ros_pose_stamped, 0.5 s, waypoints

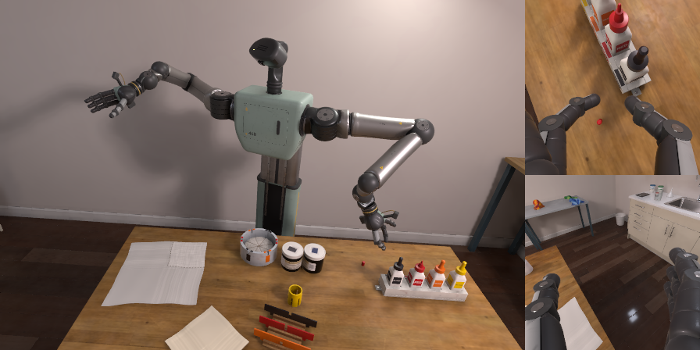R 436 -558 609, 92 -22 -34, -22 -97 3, 126, tips 0 -75 145, 23 74 147, 0 74 147, -23 74 147. L 186 562 185, 1 53 -85, 99 -12 -7, 29, tips 0 24 145, 23 -103 129, 0 -23 147, -23 -101 131. Base. Camera 1278 462 1007, -81 -33 -49, -40 92 5
right_pose: {position: {x: 0.4361, y: -0.5579, z: 0.6086}, orientation: {x: 0.813, y: -0.083, z: 0.571, w: 0.076}}
right_gripper: {position: 0.1261}
right_thumb: {thumb_x: 0.0000, thumb_y: -0.0753, thumb_z: 0.1451}
right_index: {index_x: 0.0230, index_y: 0.0736, index_z: 0.1467}
right_middle: {middle_x: 0.0000, middle_y: 0.0736, middle_z: 0.1467}
right_ring: {ring_x: -0.0230, ring_y: 0.0736, ring_z: 0.1467}
left_pose: {position: {x: 0.1864, y: 0.5619, z: 0.1847}, orientation: {x: -0.725, y: -0.631, z: -0.183, w: 0.206}}
left_gripper: {position: 0.0290}
left_thumb: {thumb_x: 0.0000, thumb_y: 0.0241, thumb_z: 0.1449}
left_index: {index_x: 0.0230, index_y: -0.1028, index_z: 0.1289}
left_middle: {middle_x: 0.0000, middle_y: -0.0226, middle_z: 0.1465}
left_ring: {ring_x: -0.0230, ring_y: -0.1012, ring_z: 0.1305}
base: {forward: 0.0000, left: 0.0000, turn_left: 0.000}

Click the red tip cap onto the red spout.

right_pose: {position: {x: 0.4368, y: -0.5577, z: 0.6084}, orientation: {x: 0.813, y: -0.083, z: 0.571, w: 0.076}}
left_pose: {position: {x: 0.1454, y: 0.5067, z: 0.0520}, orientation: {x: -0.691, y: -0.685, z: -0.133, w: 0.189}}
left_gripper: {position: 0.0295}
left_thumb: {thumb_x: 0.0000, thumb_y: 0.0244, thumb_z: 0.1450}
left_index: {index_x: 0.0230, index_y: -0.1039, index_z: 0.1287}
left_middle: {middle_x: 0.0000, middle_y: -0.0233, middle_z: 0.1466}
left_ring: {ring_x: -0.0230, ring_y: -0.1032, ring_z: 0.1285}
base: {forward: 0.0000, left: -0.0001, turn_left: 0.000}
